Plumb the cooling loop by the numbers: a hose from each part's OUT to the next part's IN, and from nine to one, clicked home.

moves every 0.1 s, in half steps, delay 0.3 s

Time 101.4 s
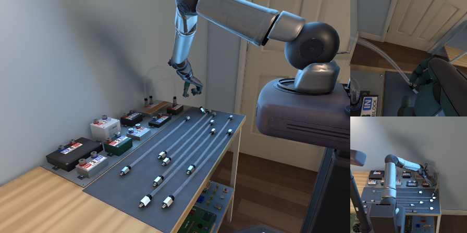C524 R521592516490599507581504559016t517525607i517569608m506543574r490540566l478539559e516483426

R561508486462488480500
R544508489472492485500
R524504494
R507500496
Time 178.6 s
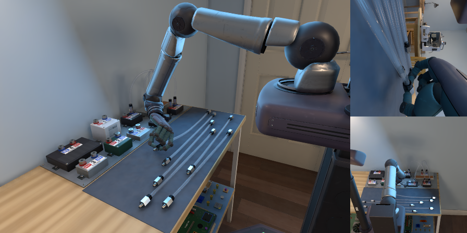C524 R482606410464566433581486443005t517532606i521560608m506544564r490541557l478541553e510499425

hold
R501496499500500503500
R499476487502492511500
R494450473503482524500
R486434456506474533500
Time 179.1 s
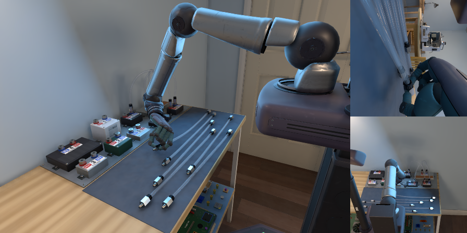C524 R482606410464565433581486443006t518532607i518561608m506545563r490542556l478542551e510499425

R483430444507472537500
R479436437510472537500t501514492i503485491r500501500
R479438434511474539500t501516490i504482489
R477440431514476539500t502519488i504480487
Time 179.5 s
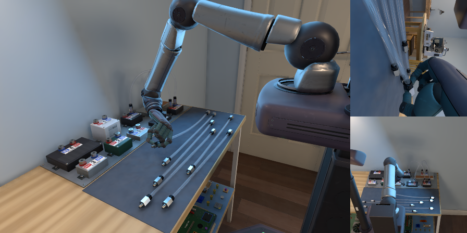C524 R480599407463563432586496449006t518532606i518561608m506546563r489542556l478542551e510492422

R477440429516478540500t502521487i502478485
R475440427519480540500t503523485i505476483
R474438426521482540500t502520487i505479485r500501499l500500499
R473438424523486539500t501516490i503482488m500500498r500501498l500501498
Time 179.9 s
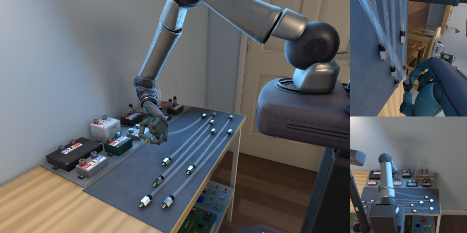C524 R476589395460558429591519464006t517532606i519561608m506546563r490543556l478542551e513477413

R471436423524488540500t501512493i503486492
R470436421527492538500t500511494i502487493m500500499e555426424
R467434418530494538500i501487492m500500501r500500501l501499501
R466432417534498534500
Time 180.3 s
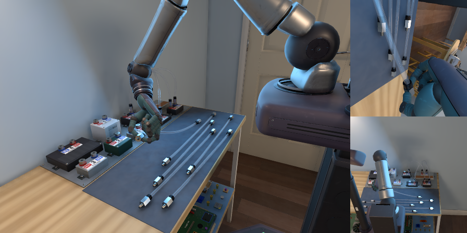C524 R471579383454556432587544477006t518532607i518561609m506546562r490544555l478542550e519463402

R463430417536502532500
R460426419539504527500
R456426421540506523500
R453426426542510518500
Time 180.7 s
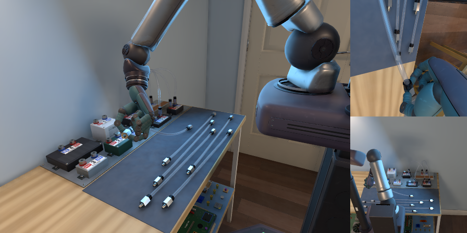C524 R465568369444556439576565490006t517532607i518561609m506546562r490544555l478542550e529451389

R448426433545512516500
R444426449546514511500t501512493i503486491
R439426464545514507500t501515491i504483489
R438434495547514503500t501517489i504481487
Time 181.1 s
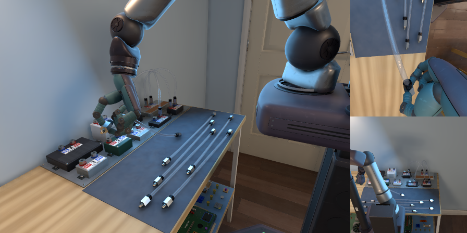C524 R457556356434560455566575505006t517532607i518561609m506546562r490544556l478542551e540444375

R440444524547514500500t502520488i505479485e486544415
R449462551548514496500t502522486i505477483e477558412
R457474565546514493500t503524484i506475481e472570411
R468486571546514490500e466574422
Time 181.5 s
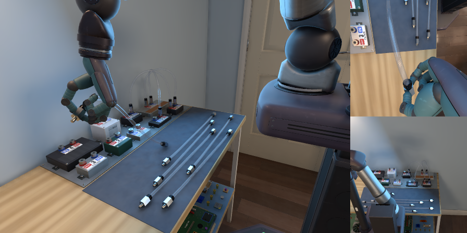C524 R446544350429566477563575521006t517532606i518561609m506546562r490544556l478542551e543446359

R476496574544512489500e463578434
R483504573544512486500e458582443
R486510573546510485500
R489512573546510482500
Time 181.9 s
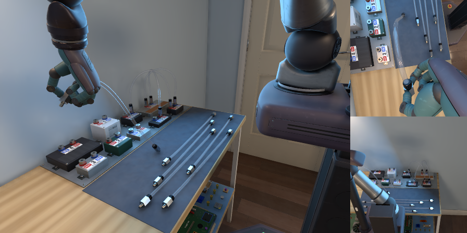C524 R438539361430572501568565535006t518532607i518561609m506546562r490544556l478542551e539456345

R492514573545508480500
R495516573543508479500
R496518572542508477500
R498522571540508476500
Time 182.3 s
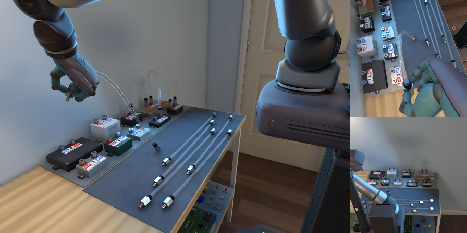C524 R435540374438574525575548545006t518532607i518561609m506546562r490544556l478542551e532469338

R499524572540506476500
R502526578539504474500
R503530585536504474500
R504536601525504482500
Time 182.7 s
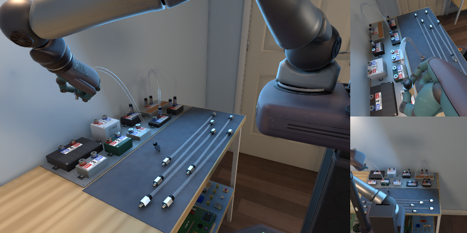C524 R434544387450573546582525551006t518533607i518561609m506546562r490544556l478542551e523482337

R506542615513502491500
R511548626
R514550629
R516554628
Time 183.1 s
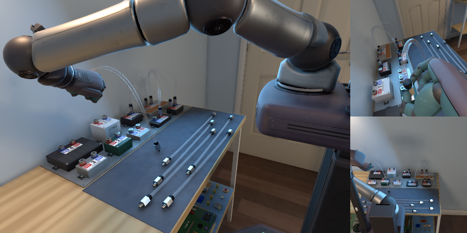C524 R434549402461568562586502551006t518532607i518561609m506546562r490544556l478542551e516494341

R516556628t501524483i506475480
R516558628
R517560626
R517562624
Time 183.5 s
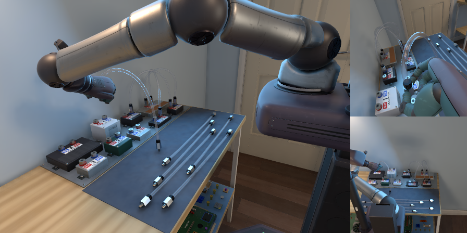C524 R435558423462567564586500551006t518532607i518561609m506546562r490544556l478542551e511498347

R519562622
R517566621
R516568619
R515570612
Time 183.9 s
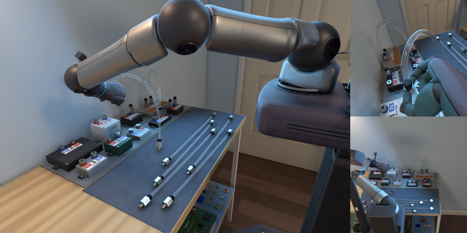C524 R438568445462568563586500551006t517533607i518561609m506546562r490544556l478542551e505503356

R512572604
R509566582
R505558561
R502538534
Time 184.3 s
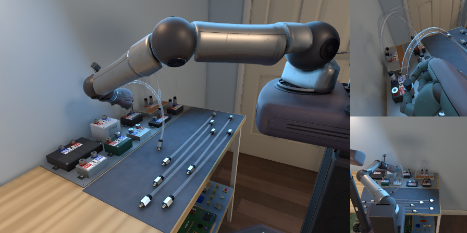C524 R440580466463568564586500551006t517533607i518561609m506546562r490544556l478542551e501511369

Rt501521486i505477483
Rt500517489i504481486m500500499r500501499l500501499
Rt500512492i503484490r500501498
Rt500510494i503486492r500500499
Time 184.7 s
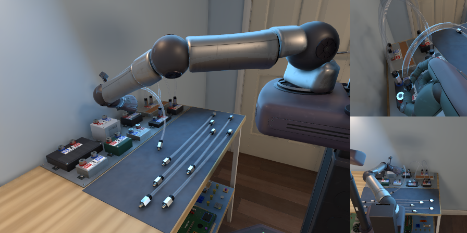C524 R441591477462568563586500551006t517533607i518561609m506546562r490544556l478542551e499520379

hold
hold
hold
R501496501i497488492m500500501r500500501l501499501
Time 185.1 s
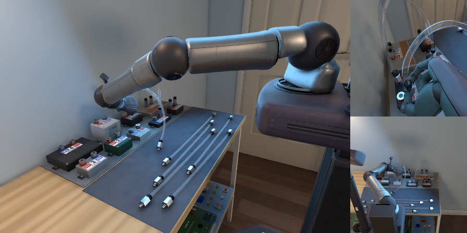C524 R440592478462567563586500551005t516533606i520561609m506546561r490544555l478543550e499520380

hold
hold
Rt503510494i503486491
hold
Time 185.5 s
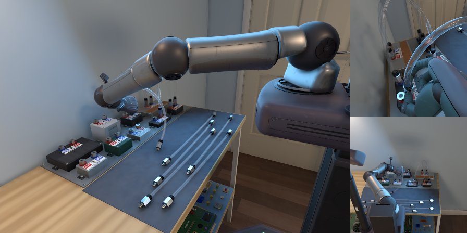C524 R440591478462568563586500551005t515533606i522560609m506546561r490544555l478542550e499520380

hold
hold
hold
hold
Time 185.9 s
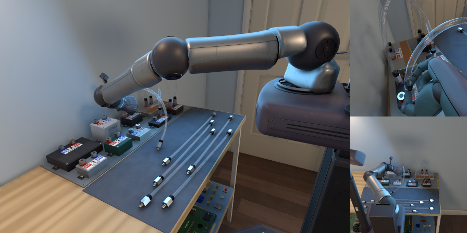C524 R440591478462568563586500551006t516532606i518561609m506546562r490544556l478542551e499520380

hold
hold
hold
hold
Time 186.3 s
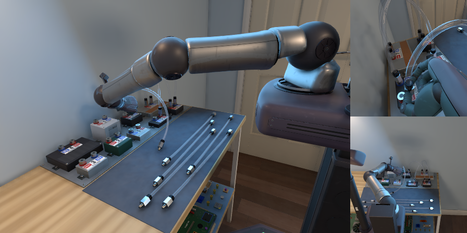C524 R440591478462568563586500551006t517532606i518561608m506546562r490544556l478542551e499520380

hold
R497502514493500496500
R491506525486500491500
R486510535481500485500
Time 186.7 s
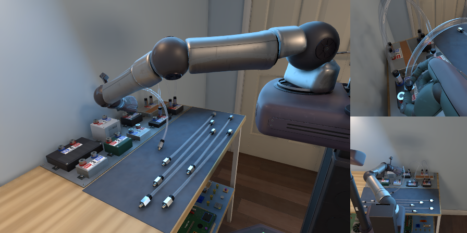C524 R440591478462568563586500551006t517532606i518561608m506546562r490544556l478542551e499520380

R485512533481500485500
R491510525485500490500
R495510515
hold
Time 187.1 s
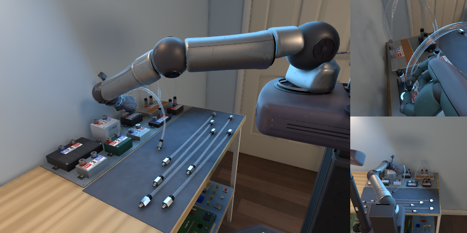C524 R438593482467574558586499551006t517532606i518561608m506546562r490544556l478542551e499521387

R501502501500500500500
hold
hold
hold
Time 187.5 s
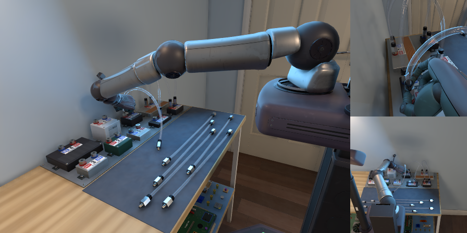C524 R437595484469578554586498551006t517532606i518561608m506546562r490544556l478542551e500523396

R503500500
R503504500
R503510500
R503514500
R503510500
hold
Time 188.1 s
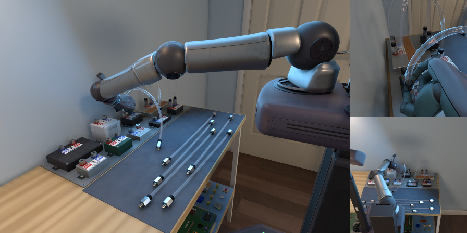C524 R437595484469578555586498551006t517532606i518561608m506546562r490544556l478542551e500524396

Rt500512494i503485492
Rt500515492i503483490
Rt501517490i503481488
Rt502520489i502480486
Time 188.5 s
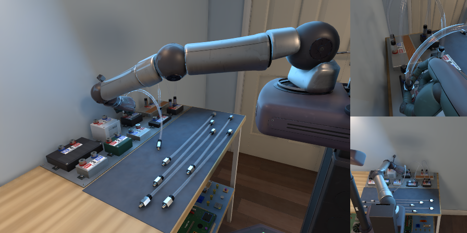C524 R437597484469578555586498551006t517532606i518561608m506546562r490544556l478542551e500526397

Rt503522487i503477484
Rt503524484i505475481
hold
hold
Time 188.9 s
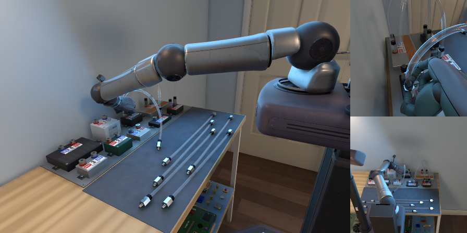C524 R437597484469578555586498551006t516532606i519561608m506546562r490544556l478542551e500526397

R503506500
R503512500
R503516500
R503520500
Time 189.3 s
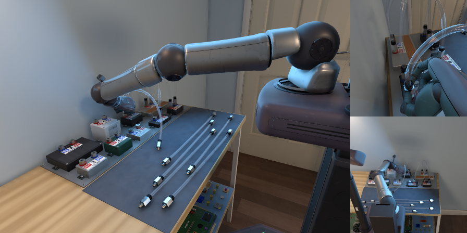C524 R437597484469578555586498551006t516533606i518561609m506546562r490544556l478542551e500526397

R503520500
hold
hold
R503506500t503521487i504478484
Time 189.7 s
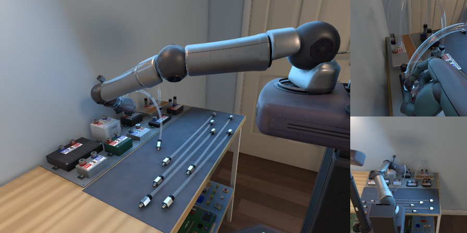C524 R437598484469578555586498551006t517533606i519561609m506546562r490544556l478542551e500527398

R504500499t501509496i502489495
R504498499t500499500i500501500
R503494500t499497500i499503500
R503482503497502500500t499495501i499505500
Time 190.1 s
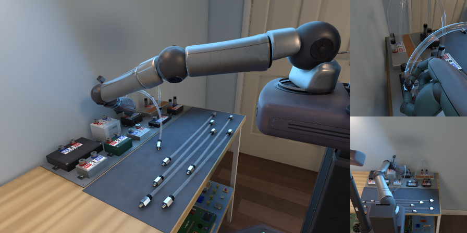C524 R437598484469578555586498551006t517533606i519561609m506546562r490544556l478542551e500527398

R501466504494504500500t500493500i499506499m500499504r500498504l500499503
R503454506492504500500t501497500i499504499m500499506r500499503
R503452506492504500500i499502499r500498506l501498506
R504466504i499500500m500500506l500499503
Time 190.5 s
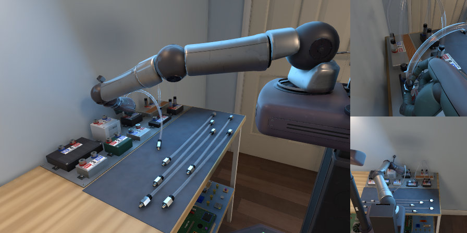C524 R437598484469578554586498551010t516530607i518564609m506546562r490544556l478542551e500526398

Rm500500505r500500504
R503494500499500499500m500499505r500500502l500500502
Ri500499500m500499503r500500502
Rr500500502
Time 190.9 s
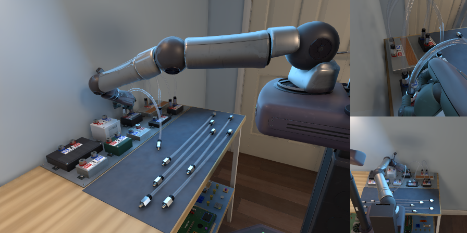C524 R437590485471581551587500549014t517527607i517568608m506544569r490541562l479540556e500521399

R504498502m500500501r500500502l500500502
Rt500505500i501495500r500499502
R508498500
R513498496i501495500l501500501
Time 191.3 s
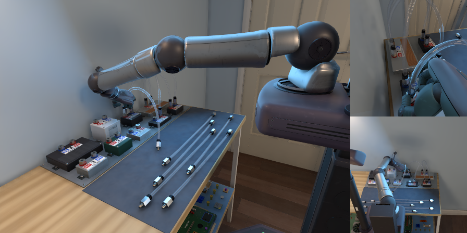C524 R437590485472581551587500549013t517527607i517567608m506543574r490541565l478540558e500521400

Ri500495500
R507496496t500501500i500495500
Rt500502500i500495500
Rt500503500i501495500
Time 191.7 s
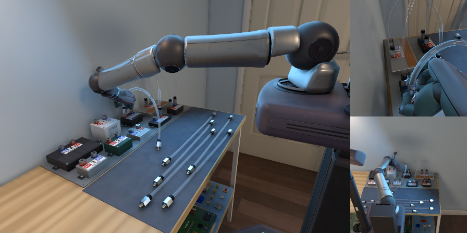C524 R438590484472581551587500549006t517531607i518562608m506544574r490540566l479539560e500520399

R500500503t500504500i501495500
R497502503i501494499
R496508504t501504497i501494497
R496514501t502515491i503485490m500500498r500500497l500500498
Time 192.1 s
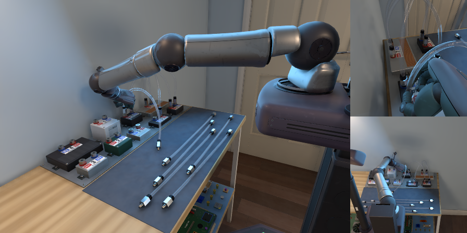C524 R438590484472581551587500549002t517533607i519557609m506544574r490540566l479539560e500519398

R499520501t503524484i505478482m500500497
R500522500t503526482i505476481m500500497r500500497l501500497
R503526500t503525484i506476483m500500497r500500497
R501528499m500500497r500500497l501500498
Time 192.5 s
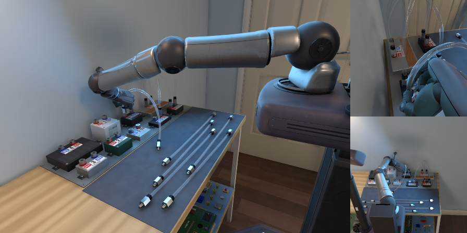C524 R437591485472581551587500549000t518535605i519555607m506544573r490540565l479539559e500521400

R501532499i505476484m500500497r500500497l500500498
R500536497499500501500t502524486m500500497r500500497l500500498
R500536497i505476485m500500497l500500498
Rm500500497r500501497l500500498
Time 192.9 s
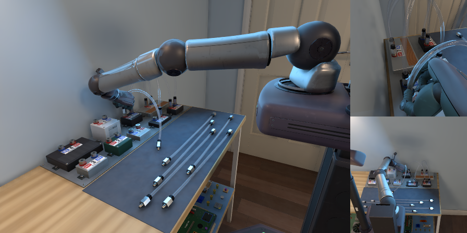C524 R437592485472581552587499549000t519536603i519556606m507544569r490540561l479540556e500523401

Rm500500497l500501498
Rl500501498
Rm500501498r499501499
Rr499501499l500501499
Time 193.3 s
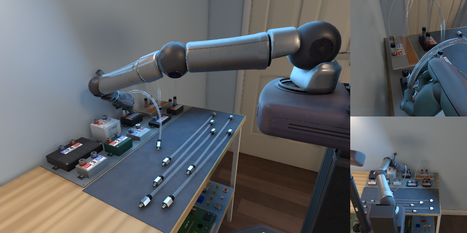C524 R437593485471580552587500549000t519537603i519556605m507544565r491541558l479540553e501525402

R501518499
R504510499r500501499l500501499
R504502499
R504496499r500501499
R504490499
R504486499i505475483
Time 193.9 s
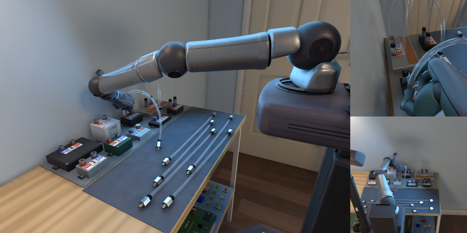C524 R437593485471581552587500549000t519537603i519556605m507545563r490542556l478541551e501524402

R504486499t503524484
Rt503523485i505476483
Rt503524484i505475482
Rt503526482i506474480
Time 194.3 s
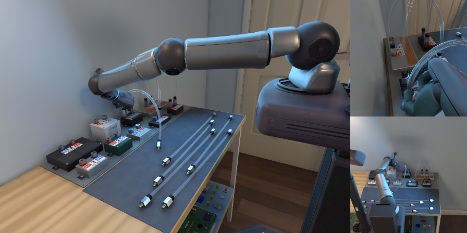C524 R437592484471581551587500549000t518536605i519556607m507545563r490543556l478542551e500522400

hold
R503498500i506474479
Rt504526481
hold
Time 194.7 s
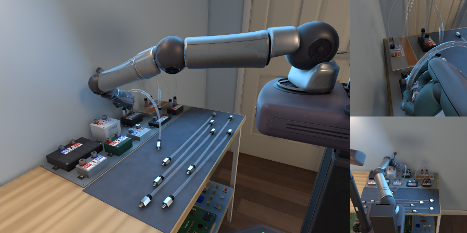C524 R437591484471581551587500549000t518536606i519556609m507545563r490543556l478542551e500521399

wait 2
Rt503521485i505479484m500500501r500500501l500499501
Rt501507496i502495494m500499506r500498506l501498503
Rt499492500i499510499m500499509r500498505l501498507
Rt499489500i498513499m500501507r500498508l501498507
Rt499488501i497513499m500500506
Rt500494501i498509500r500500504
R506500500t500499500i499505500l500500501
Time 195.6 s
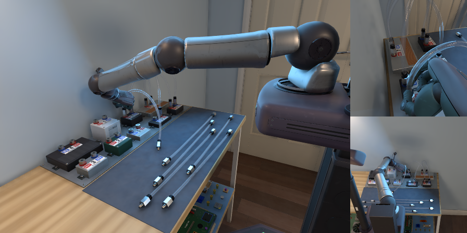C524 R437591484471581551587500549002t518534606i519559608m507544568r490541560l479540554e500521399

hold
hold
Ri500499500
Ri500498500
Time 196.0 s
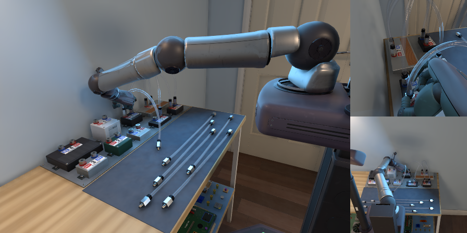C524 R437591484471581551587500549019t517524607i517572607m507544574r490540566l479539559e500521399

Ri500497500
R509488489
R517476471i500498500
R523472440499502499500i500498500
R530476412496504498500
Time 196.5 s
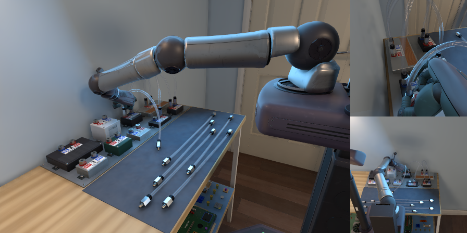C524 R437591484471581551587500549017t517525606i517570607m507544574r490540566l479539559e500521399

R525490392486510494500
R517502383476518489500
R515510390466522488500
R519512400462524489500
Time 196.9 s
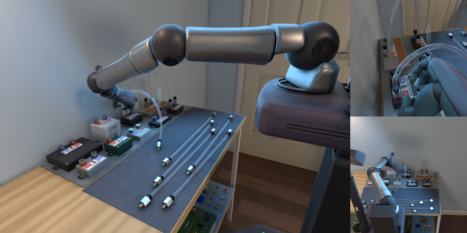C524 R441587474472582551588500548016t517525606i517568607m507544574r490540566l479539559e499513389

R531508416459524492500
R541502426458524493500
R549498438456522494500
R551496446455520496500
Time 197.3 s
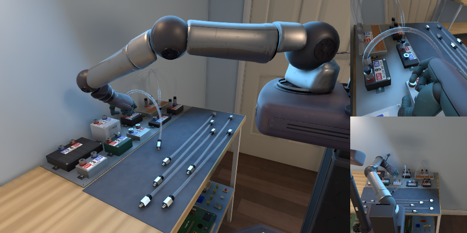C524 R444589455483591538593502536016t517525606i517568607m507544574r490540566l479539559e499509384

R553496451455518496500
R552496456455518496500
R554496458453516497500
R554496461455516499500
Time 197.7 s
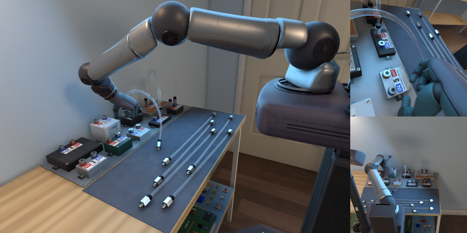C524 R451590443489598515597507523016t517525606i517568607m507544574r490540566l479539559e500501386

R555498462455514499500
R555500462455514499500
R556506464453512500500
R556514464453512500500
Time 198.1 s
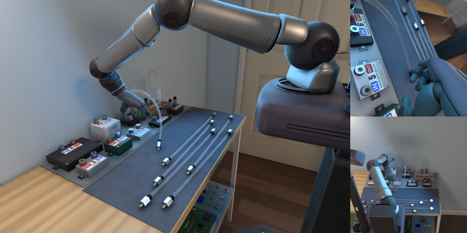C524 R460589435491599490599510511016t517525606i517568607m507544574r490540566l479539559e502493391

R543512473465510500500
R526508487
hold
hold
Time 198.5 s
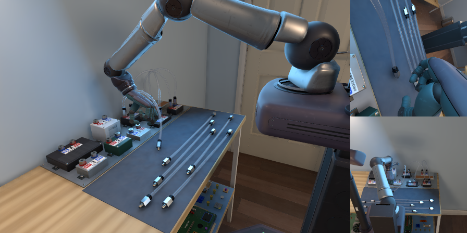C524 R469591427490593465599511501016t517525606i517568607m507544574r490540566l479539559e505488398

hold
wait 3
R503500500
hold
hold
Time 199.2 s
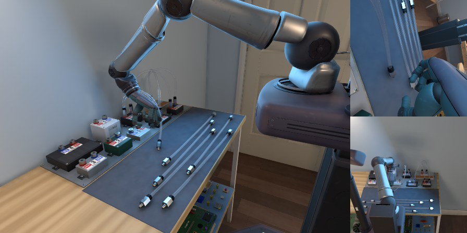C524 R471591426489591460599511499016t517525606i517568607m507544574r490540566l479539559e505487401

hold
R528522498500492503500
R551546496501486507500
R562568494501482510500
R554574493501484510500
R540572496501488507500
R526564498
